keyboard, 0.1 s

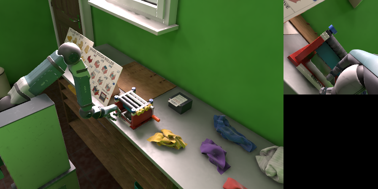R -131 971 1076, 40 90 18, 68 -42 60, 9, tips 15 29 125, 15 64 126, 7 43 74. Base. Camera 1890, 1 59 80, 100 -2 0

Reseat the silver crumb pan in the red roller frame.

> d7 f1 w6
